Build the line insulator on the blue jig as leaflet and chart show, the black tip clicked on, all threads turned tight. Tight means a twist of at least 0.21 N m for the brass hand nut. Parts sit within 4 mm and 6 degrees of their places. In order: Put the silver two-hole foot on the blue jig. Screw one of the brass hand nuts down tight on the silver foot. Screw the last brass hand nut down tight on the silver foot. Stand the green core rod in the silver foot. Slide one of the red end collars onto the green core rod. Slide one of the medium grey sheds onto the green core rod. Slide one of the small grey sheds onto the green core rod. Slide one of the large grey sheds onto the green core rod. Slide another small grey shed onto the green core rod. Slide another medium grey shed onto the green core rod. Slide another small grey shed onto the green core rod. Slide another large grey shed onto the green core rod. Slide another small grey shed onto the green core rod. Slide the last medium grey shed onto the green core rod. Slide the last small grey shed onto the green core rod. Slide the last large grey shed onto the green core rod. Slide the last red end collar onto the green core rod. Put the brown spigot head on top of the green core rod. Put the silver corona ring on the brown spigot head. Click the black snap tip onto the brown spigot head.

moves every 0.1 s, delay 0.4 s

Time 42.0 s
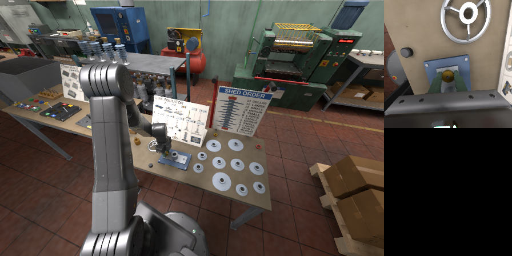C545 R456685372500600500547500588029e442543334 E438545

hold
hold
hold
R500499499500488500510
R500499499500473500509
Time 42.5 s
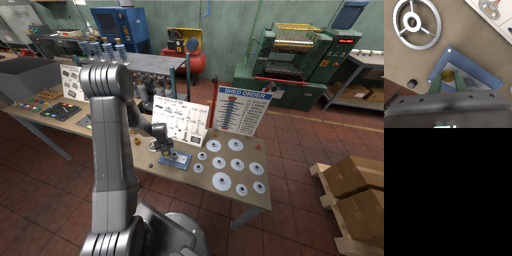C545 R456685372500600500594500533029e442543334 E438545

R500499499500458500500
R500499499500447500500
R500499499501442500500
R500499499501441500500
R500499499500440499500
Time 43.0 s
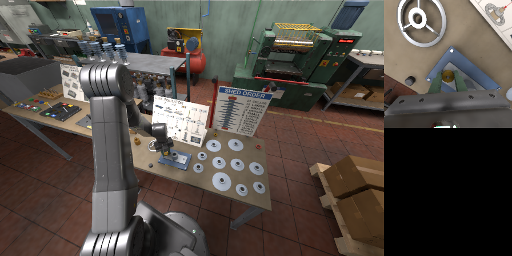C545 R456685372500600500590500544029e442543334 E438545

R500500499500440499500
R500500499500441500500
R500499499500441500500
R500499499500441500500
R500499499500441500500
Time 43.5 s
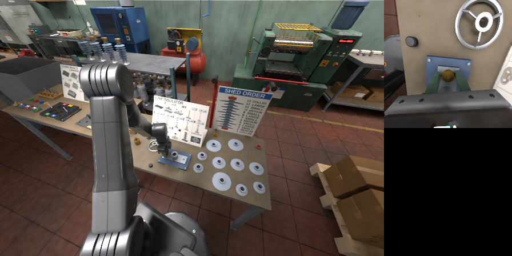C545 R456685372500600501500499600038e442543334 E438545

R500500499500440500500
R500500499501440500500
R500499499501441500500
R500499499500441499500
R500499500500441499500
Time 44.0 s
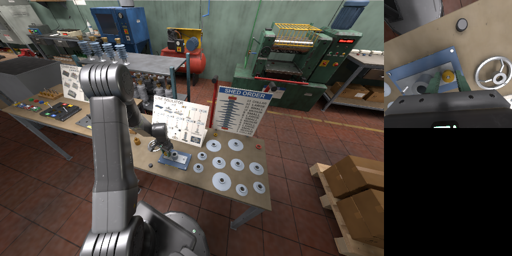C545 R456685372499600500416499555038e443543334 E438545

R500500500500440500500
R500499499501440500500
R500499499501441500500
R500499499500441499500
R500500499500441499500
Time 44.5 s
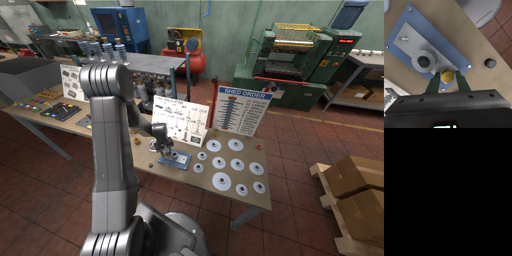C545 R456685372500600500414500449038e442543334 E438545

R499500499500441500500
R500499499501440500500
R500499499501440500500
R500499499500443500500
R500500499500453500500
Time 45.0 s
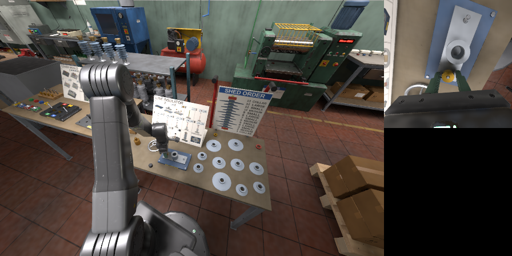C545 R456685372500600500507500400038e442543334 E438545

R500500499500468500477
R500499499500494500500
R500499500500519500500
R500499500500540500500
R500500499500553500500
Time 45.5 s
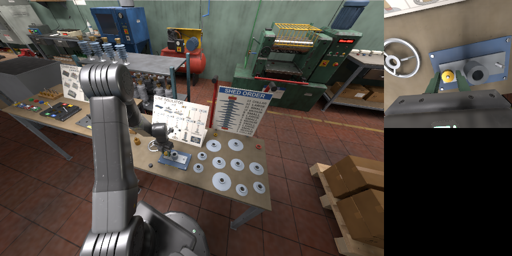C545 R456685372500600500591500459038e443543334 E438545

R500500499500559500500
R500500499500560500500
R500500499500559500500
R500500499500559500500
R500500499500560500500
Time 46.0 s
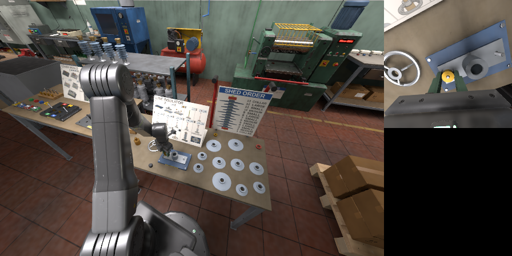C545 R456685372499600500572501431029e443543334 E438545

R500500499500560500500
R500500499500559501500
R500500499500559501500
R500500499500560501500
R500500499499560501500
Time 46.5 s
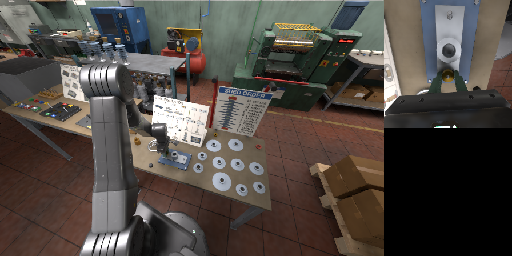C545 R456685372500600501481500402029e442543334 E438545

R500500499499559501500
R500500499500559501500
R500500499500560500500
R500500499500560501500
R500500499500559501500
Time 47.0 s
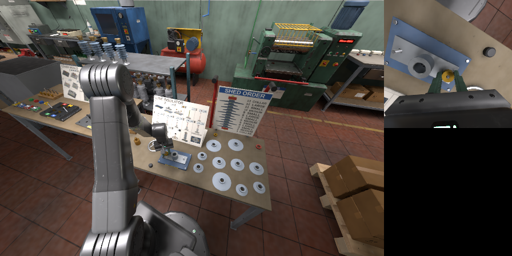C545 R456685372500600501401500484029e442543334 E438545

R500500499500559501500
R500500499500560500500
R500500499500560500500
R500500499500559500500
R500500499500559501500
